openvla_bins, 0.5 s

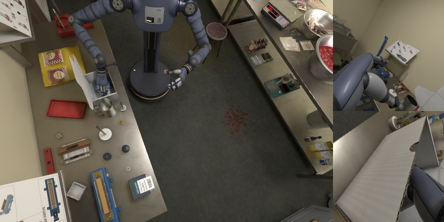R -488 -194 1270, -49 25 83, 30 95 -11, 96, tips 16 -6 123, 21 125 110, 5 125 110, -13 144 94, -31 125 83. L 6 -194 1023, -97 24 -3, -21 -80 57, 96, tips 15 12 123, 21 -106 124, 4 -106 125, -13 -107 122, -28 -104 102. Base. Camera 2062, 11 -33 -94

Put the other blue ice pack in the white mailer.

136 105 62 128 128 128 255 131 127 128 127 130 125 128 129 127 129 117 137 128 128 128 128 128 128 128 128 128 255 128 128 128 128 128 128 128 128 128 128 128 128 128 128 128 128 128 128
